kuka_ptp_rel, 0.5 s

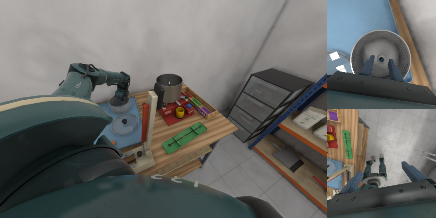R joints 157 34 -121 89 -39 105 -134, 369 -193 1387, 0 0 -100, 0 -100 0, 110. L joints 83 66 -122 45 -87 66 103, 383 708 909, -19 33 -93, 87 49 -1, 40. Torso joints 487. Base. Head 39 43. Camera 93 53 1421, 57 47 -68, 63 -77 0

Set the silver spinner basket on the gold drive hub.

L: PTP_REL {A1 -2.62, A2 -0.86, A3 0.35, A4 -2.16, A5 1.40, A6 -2.03, A7 -0.80}
L: GRIP(0.0)
